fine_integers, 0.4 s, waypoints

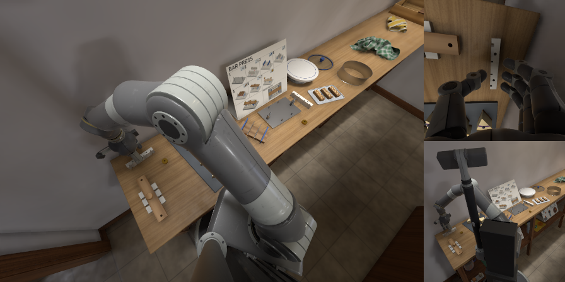R 158 615 76, 3 4 -100, 48 87 5, 31, tips 0 -28 176, 30 26 178, 0 26 178, -30 26 178. Base. Camera 1 179 755, 44 16 -88, 34 -94 0
15818,61525,7608,7798,30270,688,3105,0,-2821,17558,3034,2614,17794,0,2614,17794,-3034,2617,17783,0,0,0

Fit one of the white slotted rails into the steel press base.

15922,61839,3134,7828,30287,754,3169,0,-2865,17569,3034,2626,17789,0,2625,17789,-3034,2651,17792,-2,0,1
